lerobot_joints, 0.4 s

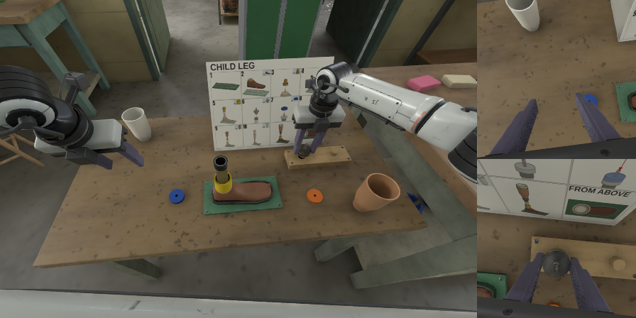R joints 75 25 -84 59 -102 83 30, 586 -203 65, 0 0 -100, 9 -100 0, 46. L joints 68 70 -69 129 -112 87 66, 426 301 179, 31 5 -95, 16 -99 0, 66. Torso joints 336. Base. Head 2 53. Camera 144 3 577, 61 2 -79, 4 -100 0
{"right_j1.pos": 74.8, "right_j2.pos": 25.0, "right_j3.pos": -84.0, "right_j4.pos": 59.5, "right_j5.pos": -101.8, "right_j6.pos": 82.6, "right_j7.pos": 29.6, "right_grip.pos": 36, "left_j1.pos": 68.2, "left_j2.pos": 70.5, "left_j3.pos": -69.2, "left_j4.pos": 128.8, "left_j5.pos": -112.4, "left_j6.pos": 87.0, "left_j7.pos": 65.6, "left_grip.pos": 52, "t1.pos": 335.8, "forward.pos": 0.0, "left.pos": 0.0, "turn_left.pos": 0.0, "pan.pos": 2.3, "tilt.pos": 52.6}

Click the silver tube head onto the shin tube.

{"right_j1.pos": 77.4, "right_j2.pos": 34.7, "right_j3.pos": -83.7, "right_j4.pos": 87.1, "right_j5.pos": -109.5, "right_j6.pos": 79.3, "right_j7.pos": 43.5, "right_grip.pos": 28, "left_j1.pos": 68.2, "left_j2.pos": 70.6, "left_j3.pos": -69.2, "left_j4.pos": 128.8, "left_j5.pos": -112.4, "left_j6.pos": 86.9, "left_j7.pos": 65.5, "left_grip.pos": 52, "t1.pos": 335.8, "forward.pos": 0.0, "left.pos": 0.0, "turn_left.pos": 0.0, "pan.pos": 2.3, "tilt.pos": 52.6}
